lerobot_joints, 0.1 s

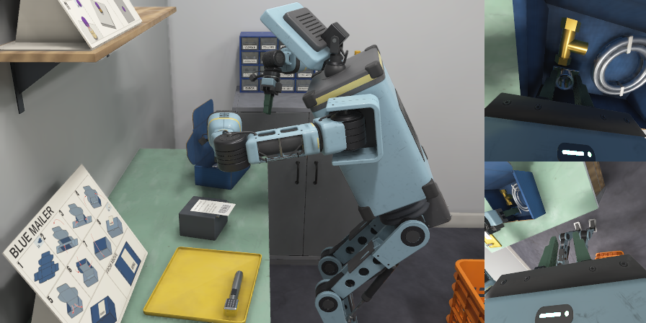R joints 140 77 -97 128 116 -78 56, 387 -267 180, 4 41 -91, -9 -91 -41, 30. L joints 109 22 -88 101 81 -90 71, 476 57 24, 0 0 -100, -12 -99 0, 31. Torso joints 385. Base. Camera 63 1674 751, 20 -91 -37, -98 -21 0
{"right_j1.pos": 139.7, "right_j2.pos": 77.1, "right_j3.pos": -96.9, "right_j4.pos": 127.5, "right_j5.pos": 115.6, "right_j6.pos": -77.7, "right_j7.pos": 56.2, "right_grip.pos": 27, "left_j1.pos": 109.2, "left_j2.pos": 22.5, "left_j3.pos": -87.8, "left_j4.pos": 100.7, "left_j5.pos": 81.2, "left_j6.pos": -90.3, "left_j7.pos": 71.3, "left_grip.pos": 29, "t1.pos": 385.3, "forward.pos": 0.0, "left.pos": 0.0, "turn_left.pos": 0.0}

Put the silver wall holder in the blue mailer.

{"right_j1.pos": 139.7, "right_j2.pos": 77.1, "right_j3.pos": -96.9, "right_j4.pos": 127.6, "right_j5.pos": 115.6, "right_j6.pos": -77.7, "right_j7.pos": 56.2, "right_grip.pos": 27, "left_j1.pos": 109.2, "left_j2.pos": 22.5, "left_j3.pos": -87.8, "left_j4.pos": 100.7, "left_j5.pos": 81.2, "left_j6.pos": -90.3, "left_j7.pos": 71.3, "left_grip.pos": 40, "t1.pos": 385.3, "forward.pos": 0.0, "left.pos": 0.0, "turn_left.pos": 0.0}
